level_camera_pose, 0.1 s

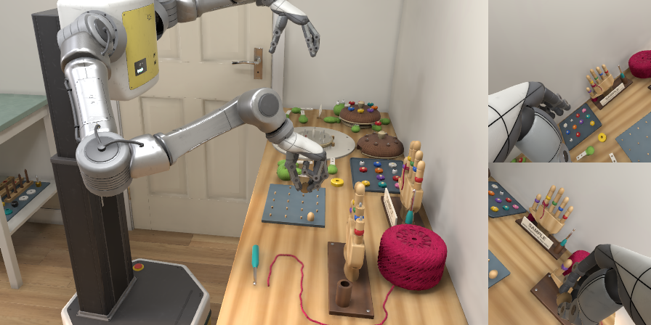R 145 525 980, 2 100 -1, 100 -2 6, 10, tips 16 37 134, 26 64 136, 6 61 134, -11 47 60. L 141 292 1376, 0 100 0, -98 0 22, 104, tips 9 10 133, 25 -112 135, 6 -113 135, -11 -113 131. Base. Camera 731, 0 43 90, 100 0 0
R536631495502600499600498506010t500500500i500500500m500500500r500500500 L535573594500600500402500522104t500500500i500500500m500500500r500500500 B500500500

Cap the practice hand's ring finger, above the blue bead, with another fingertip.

R541624484502600499600498504000t501516495i498489496m500495498
